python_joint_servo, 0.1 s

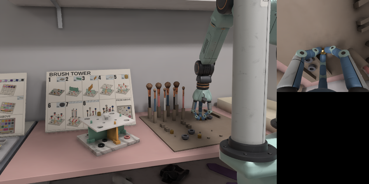R joints 5 52 87 1 33 -43, 566 -53 25, 5 0 -100, 80 60 4, 11, tips 0 -12 146, 12 7 146, -12 7 146. Torso joints 313. Base. Camera -365 461 369, 96 -20 -20, -21 -98 -2
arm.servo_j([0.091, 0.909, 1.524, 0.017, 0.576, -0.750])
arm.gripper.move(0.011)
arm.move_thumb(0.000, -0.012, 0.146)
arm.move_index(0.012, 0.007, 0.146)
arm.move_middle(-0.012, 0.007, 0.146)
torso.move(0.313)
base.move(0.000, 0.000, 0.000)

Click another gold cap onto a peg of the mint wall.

arm.servo_j([0.090, 0.898, 1.530, 0.017, 0.580, -0.749])
arm.gripper.move(0.000)
arm.move_thumb(0.000, -0.002, 0.140)
arm.move_index(-0.001, -0.001, 0.138)
arm.move_middle(0.000, 0.001, 0.138)
